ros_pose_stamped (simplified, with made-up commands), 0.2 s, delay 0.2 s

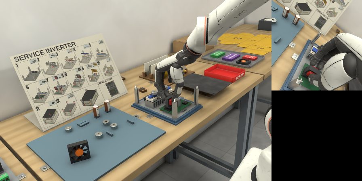R 499 -139 68, 1 1 -100, 99 -13 0, 21, tips 21 45 176, 35 87 178, 8 88 178, -14 61 79, -31 60 72. Base. Camera 9 607 512, 60 -68 -42, -77 -63 -7
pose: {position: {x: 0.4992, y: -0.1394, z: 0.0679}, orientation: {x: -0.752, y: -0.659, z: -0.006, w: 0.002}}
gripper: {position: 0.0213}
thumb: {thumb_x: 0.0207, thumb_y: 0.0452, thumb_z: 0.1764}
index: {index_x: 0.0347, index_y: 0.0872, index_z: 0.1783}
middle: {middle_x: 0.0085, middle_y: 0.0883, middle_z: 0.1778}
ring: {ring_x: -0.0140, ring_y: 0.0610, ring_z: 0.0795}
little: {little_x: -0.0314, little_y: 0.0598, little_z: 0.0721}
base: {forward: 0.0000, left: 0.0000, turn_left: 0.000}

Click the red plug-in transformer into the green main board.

pose: {position: {x: 0.4985, y: -0.1394, z: 0.0518}, orientation: {x: -0.752, y: -0.659, z: -0.006, w: 0.002}}
gripper: {position: 0.0067}
thumb: {thumb_x: 0.0257, thumb_y: 0.0845, thumb_z: 0.1600}
index: {index_x: 0.0308, index_y: 0.0663, index_z: 0.1703}
middle: {middle_x: 0.0076, middle_y: 0.0694, middle_z: 0.1697}
ring: {ring_x: -0.0144, ring_y: 0.0607, ring_z: 0.0789}
little: {little_x: -0.0308, little_y: 0.0598, little_z: 0.0721}
